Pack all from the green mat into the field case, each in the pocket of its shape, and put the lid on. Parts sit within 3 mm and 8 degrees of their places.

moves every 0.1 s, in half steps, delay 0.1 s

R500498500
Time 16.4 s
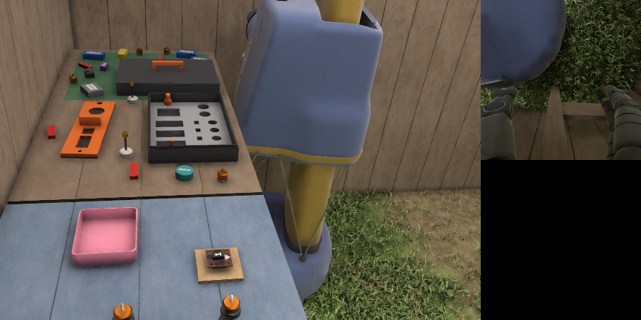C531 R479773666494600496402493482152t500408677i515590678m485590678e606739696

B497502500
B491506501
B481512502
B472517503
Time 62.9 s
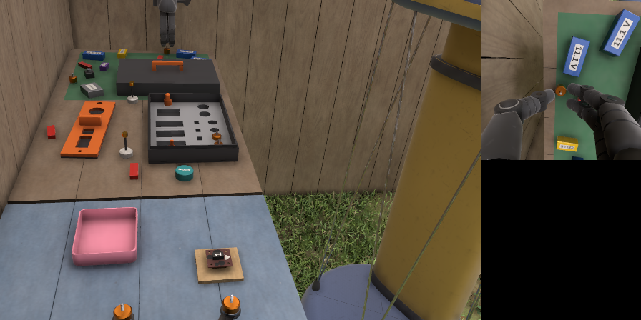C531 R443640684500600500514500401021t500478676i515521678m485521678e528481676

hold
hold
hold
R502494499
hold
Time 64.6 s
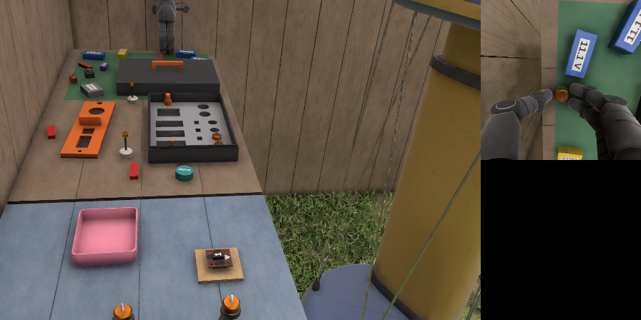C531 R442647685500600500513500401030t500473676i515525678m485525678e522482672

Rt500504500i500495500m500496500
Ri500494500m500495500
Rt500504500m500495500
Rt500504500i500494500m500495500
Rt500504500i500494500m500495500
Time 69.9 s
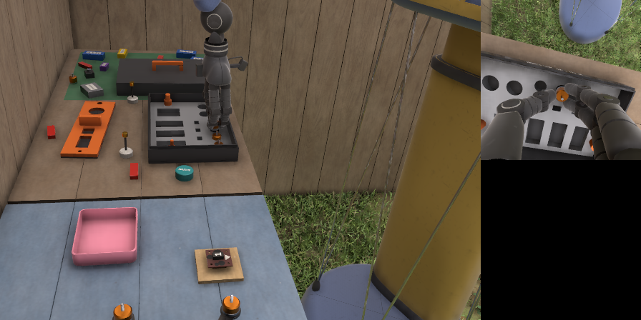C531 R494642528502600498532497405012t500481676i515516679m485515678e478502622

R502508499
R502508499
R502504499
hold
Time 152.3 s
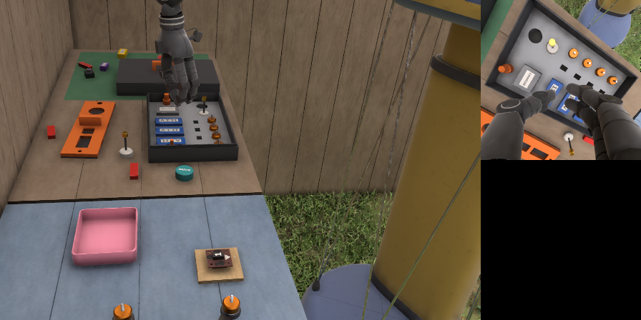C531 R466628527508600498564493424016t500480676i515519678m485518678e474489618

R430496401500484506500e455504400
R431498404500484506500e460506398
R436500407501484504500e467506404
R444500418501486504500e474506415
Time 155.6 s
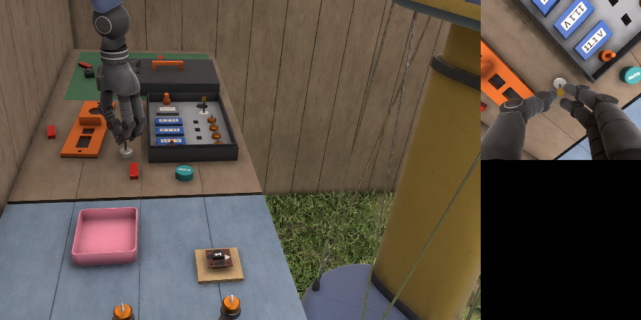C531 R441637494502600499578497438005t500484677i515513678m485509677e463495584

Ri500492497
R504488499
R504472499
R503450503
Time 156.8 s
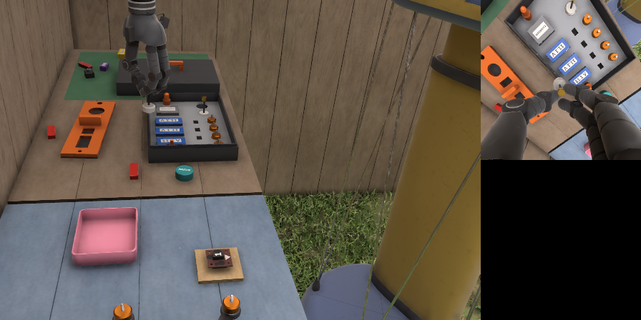C531 R457615518502600499582498443000t500487676i515513678m485506676e473481617

R571498603501490498500e559502608
R570496605501490498500e564500604
R570496605501492498500e570500599
R566500600501492498500
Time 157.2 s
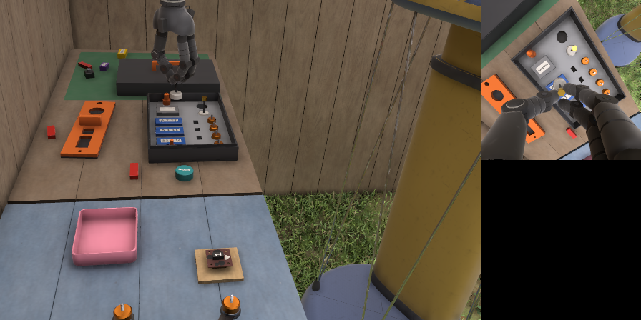C531 R471615541502600499586497449000t500487676i515513678m485506676e487481639

R564510593501492498500
R552522577500492500500
R533534548
R518542522502498499500
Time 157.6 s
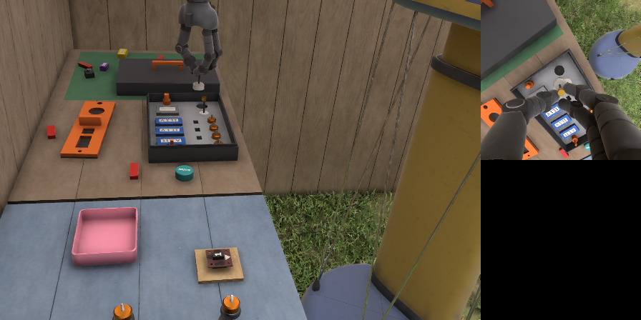C531 R483619559503600499589497454000t500487676i515513678m485506676e499482653

R505542504
R502536501
R502528501
R506520502e495500496
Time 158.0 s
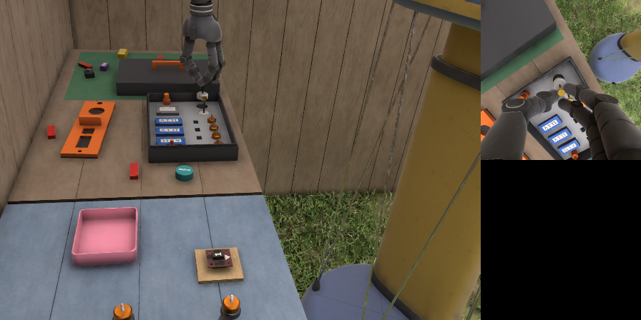C531 R484628561504600500589497455000t500487676i515513678m485506676e497485651

hold
hold
hold
hold
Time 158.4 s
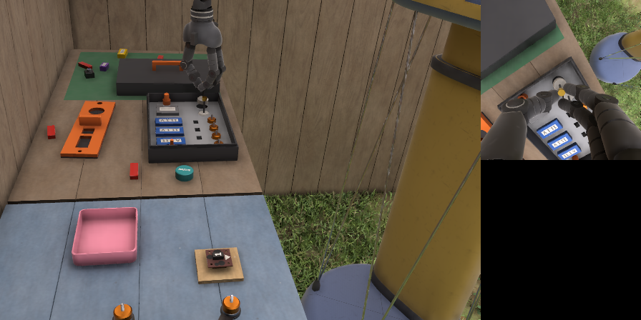C531 R484630561503600500589497455000t500487676i515513678m485506676e496485650

hold
hold
R501496498
hold
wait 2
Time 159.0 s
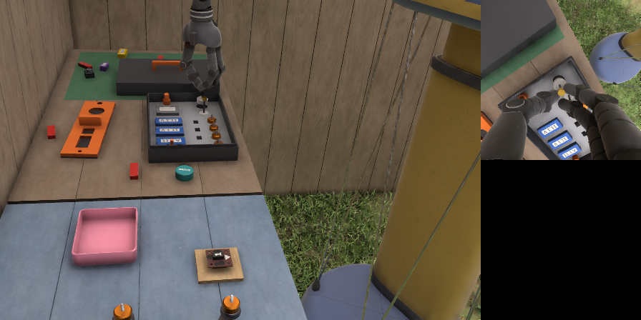C531 R484630561503600500589497455000t500487676i515513678m485506676e496485650

R500504500501500496500
R497510503500500492500
R498512501500500492500
R500512500
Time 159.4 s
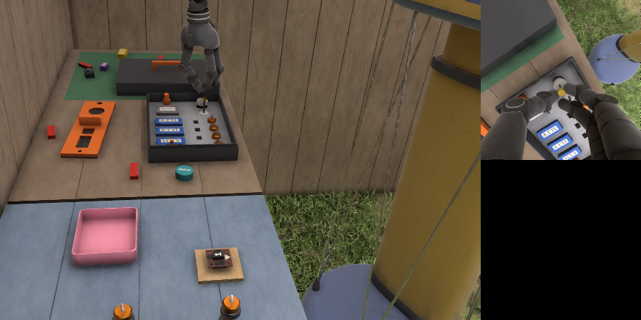C531 R483632561508600500589493455000t500487676i515513678m485506676e494485648

R502512499t500505498i500491496
R504510501
R502510499
R502510499
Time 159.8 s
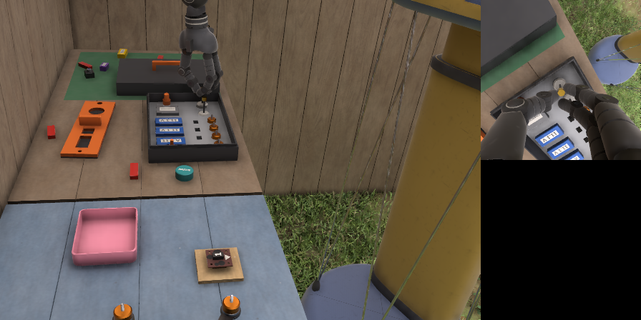C531 R483636561508600500589493455000t500487676i515513678m485506676e493486647

R502506499
hold
hold
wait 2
Rt500504499i500493498
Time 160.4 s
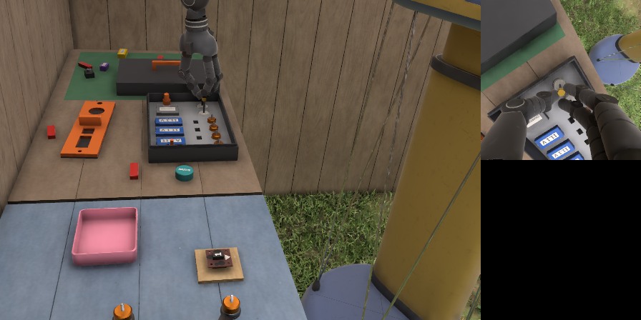C531 R483637561508600500589493455000t500487676i515513678m485506676e493487647

Rt500501499i500498499
Rt500499500i500501500m500501500
Rt500498500i500502500m500503500
Rt500497500i500503500m500504500
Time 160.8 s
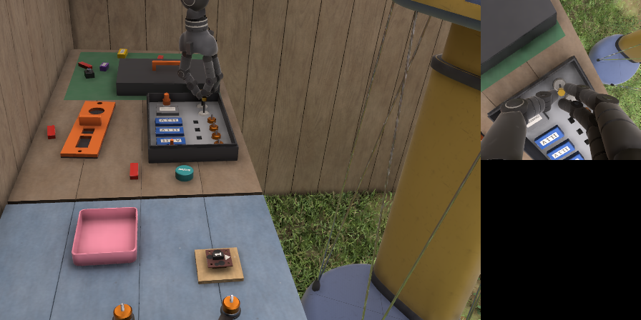C531 R483637561508600500589493455003t500485676i515515679m485507676e493487647

Rt500496500i500503500m500504500
hold
Rm500506501
R502496499m500507502
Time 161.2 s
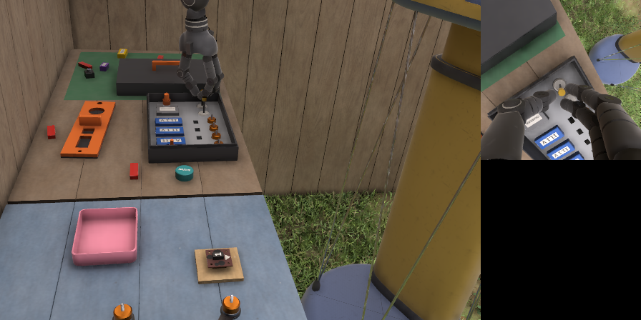C531 R483637561508600500589493455011t500481676i515518679m485511676e493487647

R502482499m500506502
R501466502m500504501
R496450513502496499500
R487444529506492495500
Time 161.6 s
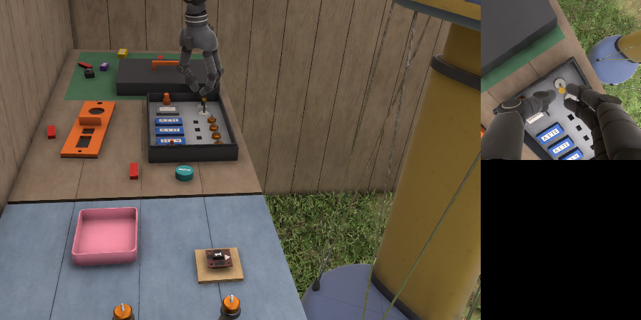C531 R482631563508600501589493456014t500481676i515518679m485517678e495485649

R473456561512484489500
R458474588517476484500e498484499
R452488602520472483500
R449494606522472484500
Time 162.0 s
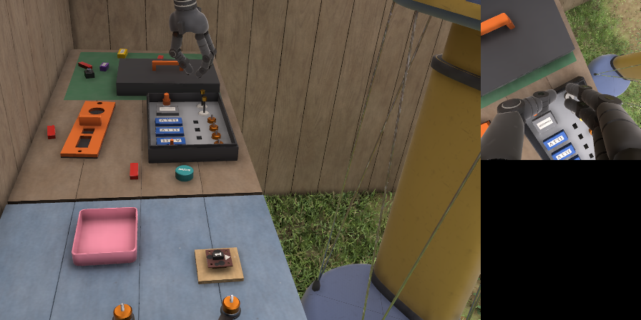C531 R474624579517598512594488469014t500481676i515518679m485518678e497482651

R450498608524472484500
R450498608525470487500
R453498607527470487500e469498465
R454498607526470489500
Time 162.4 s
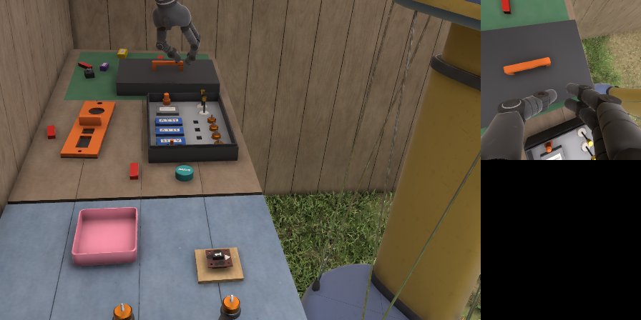C531 R464625603523592532597481486014t500481676i515518679m485518678e493482647

R451496606528470492500
R453498607528470492500
R453500607529470494500e471506464
R454500607529470494500e475502467
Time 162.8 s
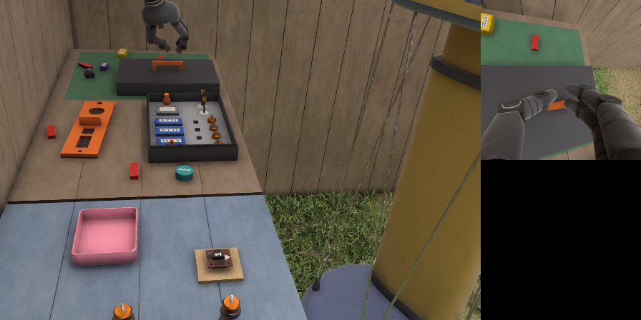C531 R453625626520583552597475503014t500481676i515518679m485518678e489482643

R453504607528470496500e478506470
R454512607528470498500e476516468
R458528602527470500500
R463542593525472501500
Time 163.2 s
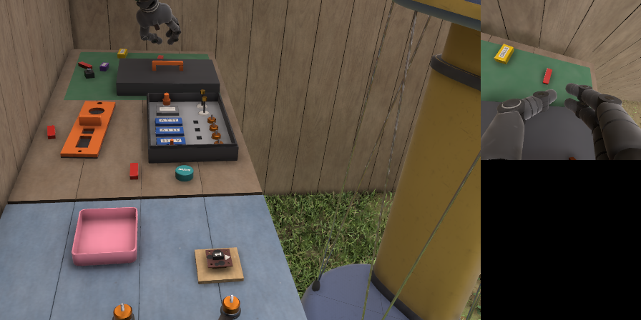C531 R443628649510571570594470517014t500481676i515518679m485518678e485484637

R473554567518480501500
R486560540512488502500
R493550515
R501534504e499538489
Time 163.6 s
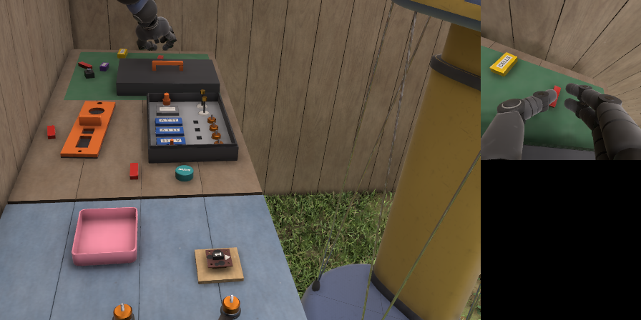C531 R438640659503564577592468523014t500481676i515518679m485518678e481493630

R504516501499498502500e506528502
hold
hold
hold
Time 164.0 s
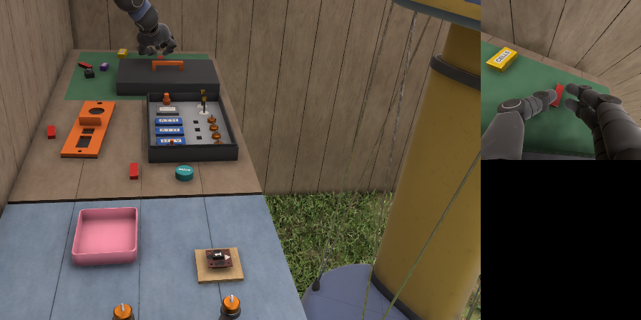C531 R439642660502564577592468524014t500481676i515518679m485518678e482495631

R501502498t500495500i500504499m500505500
R498508499500498500500t500494500i500506499m500506500
R498512501i500505500
R499512502e503524497
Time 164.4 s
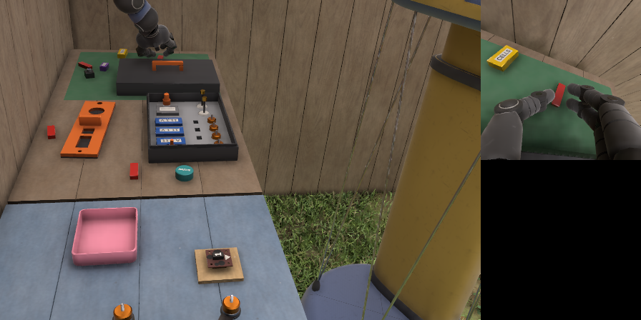C531 R438644660502564577592468524024t500476676i515523678m485523678e482497629

R502510501e504524499
R506512502e504522499
R502512499
R502510499
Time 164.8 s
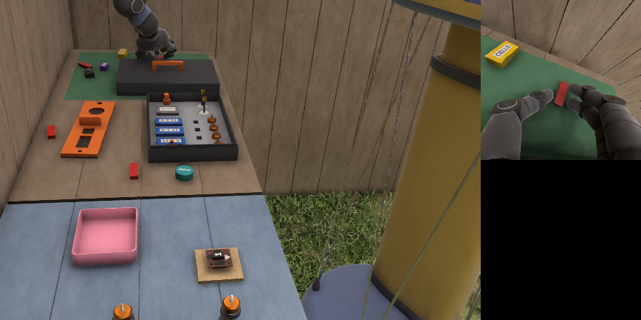C531 R438648660502564577592468524025t500475676i515523678m485523678e483500630

hold
R505502497t500498501
hold
Rt500497502
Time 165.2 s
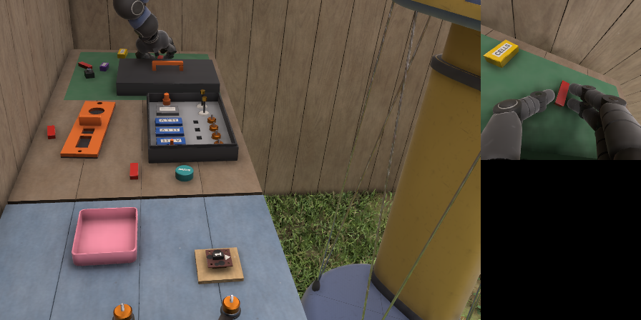C531 R438648660501564577592469524024t500477675i515523678m485523678e482501629

Rt500501502i500496500m500497501
Rt500502501i500495500m500496500
Rt500504501i500495500m500495500
Rt500504500i500495500m500494500
Rt500504500i500495500m500495500
